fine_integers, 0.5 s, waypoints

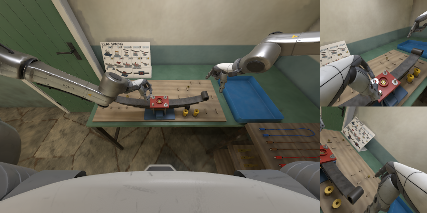R 570 -296 277, 0 0 -100, 94 34 0, 69, tips 9 -7 133, 16 109 135, 7 47 81, -11 43 71. L 526 56 227, -7 -44 -90, -96 26 -5, 7, tips 17 -35 123, 18 -67 124, 7 -49 68, -11 -47 61. Base. Head 0 55. Camera 128 -1 690, 57 0 -82, 0 -100 0
56958,-29617,27695,18006,25711,45,6868,924,-678,13349,1583,10899,13524,710,4721,8052,-1059,4339,7107,52589,5620,22676,16789,-22122,4489,707,1704,-3490,12279,1840,-6727,12374,680,-4909,6795,-1081,-4650,6070,0,0,0,-15,9589

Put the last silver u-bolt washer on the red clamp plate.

56974,-29633,27713,18005,25706,37,6933,939,-690,13347,1579,10896,13528,712,4722,8062,-1061,4296,7124,51918,4364,17551,17269,-21798,4614,0,1704,-3891,12079,1840,-6327,12174,681,-4784,7113,-1081,-4551,6270,-4,4,1,-17,9588
